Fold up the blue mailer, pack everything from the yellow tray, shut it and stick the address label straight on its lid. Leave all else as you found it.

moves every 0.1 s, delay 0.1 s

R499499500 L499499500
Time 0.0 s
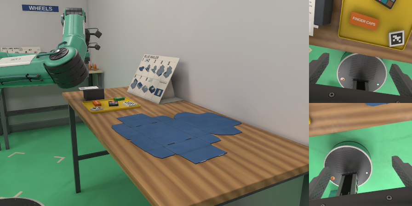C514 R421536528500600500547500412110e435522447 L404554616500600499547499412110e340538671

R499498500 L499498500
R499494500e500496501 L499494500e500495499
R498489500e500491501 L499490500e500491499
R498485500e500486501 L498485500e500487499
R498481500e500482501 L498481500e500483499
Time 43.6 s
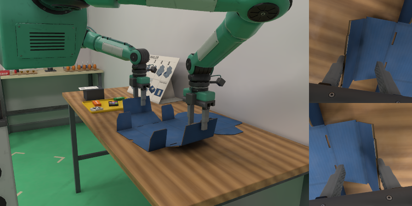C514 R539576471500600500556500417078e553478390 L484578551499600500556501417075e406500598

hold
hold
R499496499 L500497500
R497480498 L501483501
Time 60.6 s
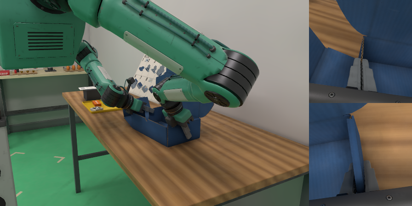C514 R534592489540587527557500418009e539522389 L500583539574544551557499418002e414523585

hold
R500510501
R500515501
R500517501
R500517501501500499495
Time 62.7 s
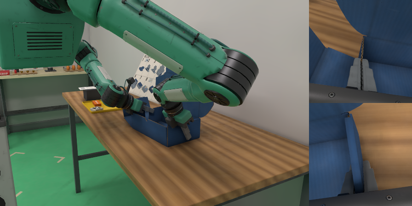C514 R533593489539588527557500418011e539521389 L499583539574544551557499418002e414523585

hold
hold
hold
hold
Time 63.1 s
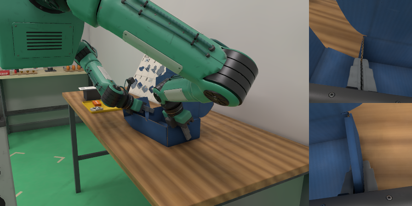C514 R533593489539588527557500418011e539521389 L499583539574544551557499418002e414523585

hold
hold
hold
L501506501499501503524
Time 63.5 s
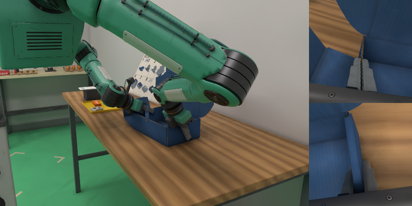C514 R533593489539588527557500418011e539521389 L499583539574544551557499418002e414523585

hold
hold
R501519501
L500501502499499502500
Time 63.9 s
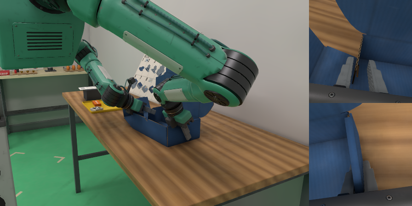C514 R533593489539588527557500418011e539521389 L500583538574546549556500417026e414522585

L499491501496499507500
L497480500492499512500e501481511
L496476500490499515500e502476513
L496479499490500515497e502477511
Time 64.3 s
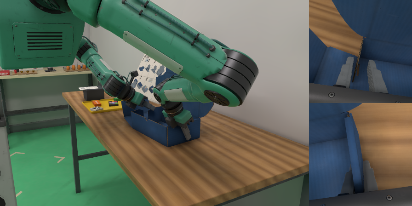C514 R533593489539588527557500418011e539521389 L498576538565561545557500418026e414516589

L495484500490500515500e501479510
L494488501490499515496e501481509
L493491501489499515500e500482508
L492492502489500516497
